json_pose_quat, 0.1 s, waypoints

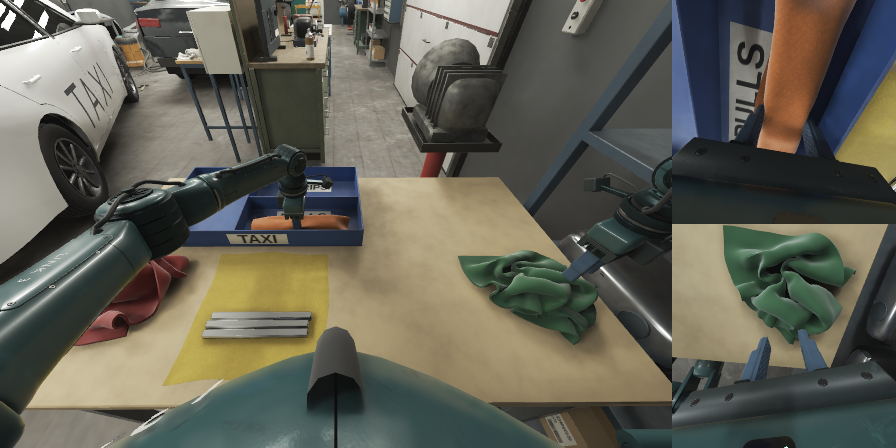R 367 -453 150, 0 0 -100, 34 -94 0, 40. L 607 105 31, 4 0 -100, -100 -1 -4, 50. Base. Head 0 45. Camera 111 0 526, 71 0 -71, 0 -100 0
{"right": {"position": [0.367, -0.453, 0.150], "rotation": [0.001, 0.985, 0.174, -0.001], "gripper": 0.040}, "left": {"position": [0.607, 0.105, 0.031], "rotation": [0.014, -0.709, 0.705, -0.011], "gripper": 0.050}, "base": [0.000, 0.000, 0.000], "head": [-0.001, 0.785]}

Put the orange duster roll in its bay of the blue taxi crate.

{"right": {"position": [0.367, -0.452, 0.150]}, "left": {"position": [0.607, 0.105, 0.028], "gripper": 0.044}, "base": [-0.001, 0.000, -0.001], "head": [0.000, 0.798]}
